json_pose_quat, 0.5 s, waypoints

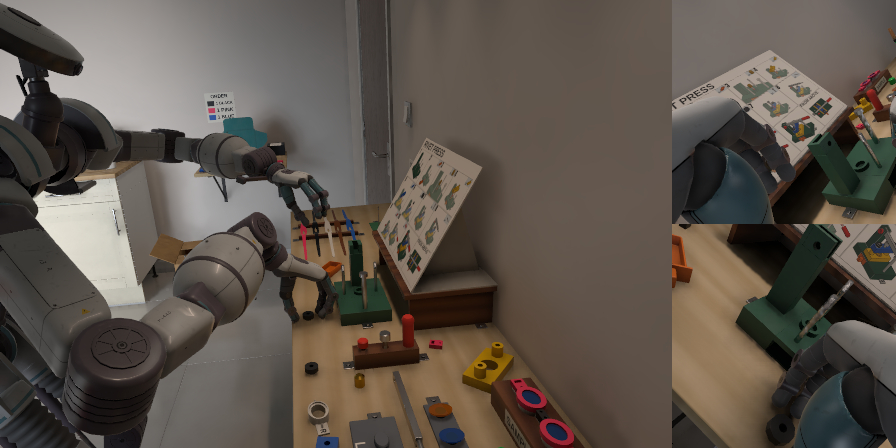R 628 -49 20, 0 1 -100, 97 26 0, 43, tips 21 26 153, 33 88 155, 9 89 154. L 663 218 177, 36 -34 -87, -65 58 -50, 45, tips 21 -26 153, 33 -91 155, 9 -90 154. Base. Camera 627 -1089 580, 7 95 -31, 99 -10 -6
{"right": {"position": [0.628, -0.049, 0.020], "rotation": [0.003, -0.608, -0.794, -0.001], "gripper": 0.043, "thumb": [0.021, 0.026, 0.153], "index": [0.033, 0.088, 0.155], "middle": [0.009, 0.089, 0.154]}, "left": {"position": [0.663, 0.218, 0.177], "rotation": [0.098, -0.393, 0.883, -0.237], "gripper": 0.045, "thumb": [0.021, -0.026, 0.153], "index": [0.033, -0.091, 0.155], "middle": [0.009, -0.090, 0.154]}, "base": [0.000, 0.000, 0.000]}

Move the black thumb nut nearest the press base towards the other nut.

{"right": {"position": [0.628, -0.049, 0.019], "rotation": [0.002, -0.609, -0.794, -0.001], "gripper": 0.020, "thumb": [0.022, 0.041, 0.151], "index": [0.033, 0.080, 0.153], "middle": [0.009, 0.080, 0.153]}, "left": {"position": [0.664, 0.218, 0.176], "thumb": [0.021, -0.024, 0.153]}}
